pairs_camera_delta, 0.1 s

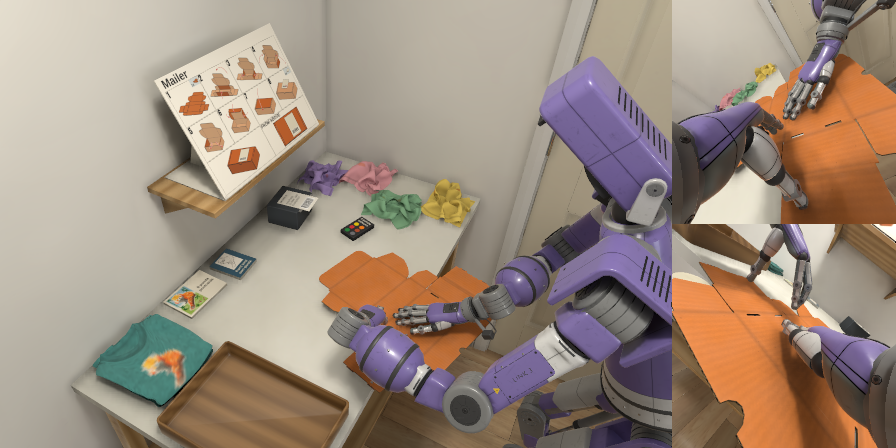R 255 305 1401, -20 72 67, -94 -34 8, 30, tips 55 104 74, 27 143 98, 4 154 101, -17 144 98. L 96 291 1316, 6 68 73, -45 67 -59, 96, tips 15 12 123, 21 -106 124, 4 -106 125, -12 -107 122. Base. Camera 1875, 1 -77 -64

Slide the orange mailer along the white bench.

R: position x=+7 y=+13 z=+10 rotation rx=-1.5 ry=+3.4 rz=-4.1 grip=-16 thumb thumb_x=+0 thumb_y=+0 thumb_z=-1 index index_x=-1 index_y=-5 index_z=+4 middle middle_x=+2 middle_y=-23 middle_z=+20 ring ring_x=+2 ring_y=-5 ring_z=+5 | L: position x=-1 y=+0 z=+1 rotation rx=-0.1 ry=+0.2 rz=-0.3 thumb thumb_x=+0 thumb_y=+0 thumb_z=+0 index index_x=+0 index_y=+1 index_z=+0 middle middle_x=+0 middle_y=+0 middle_z=+0 | base forward=+0 left=+0 turn_left=+0.0
